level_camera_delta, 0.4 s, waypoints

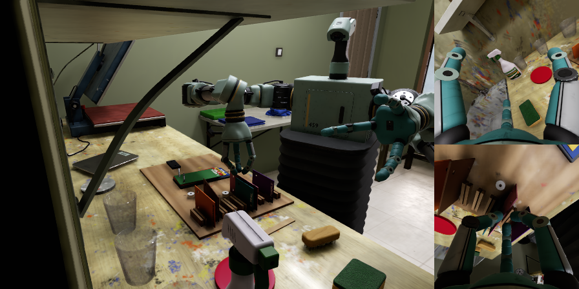R 65 344 775, 9 99 -14, 85 0 53, 15, tips 0 -16 147, 13 8 146, -13 8 146. L 279 158 512, -88 8 -47, -45 16 88, 142, tips 0 82 147, 71 -41 147, -71 -41 147. Base. Camera 445, 0 32 95, 100 1 0

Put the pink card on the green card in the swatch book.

R500520500511500507501t500500500i501500501m499500501 L500500500500500500500 B500500500
